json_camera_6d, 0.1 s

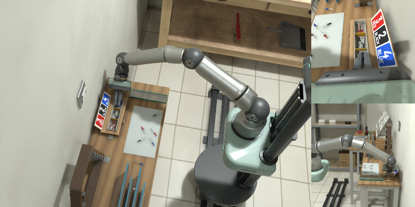R -196 -4 1891, -16 95 25, -98 -18 3, 6. Camera 1659, 6 -51 -86
{"arm": {"position": [-0.196, -0.004, 1.891], "rotation": [-0.075, 0.242, -0.968, -0.984, -0.176, 0.032], "gripper": 0.006}}

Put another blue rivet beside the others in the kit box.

{"arm": {"position": [-0.195, -0.006, 1.888], "rotation": [-0.075, 0.242, -0.968, -0.984, -0.176, 0.032], "gripper": 0.008}}
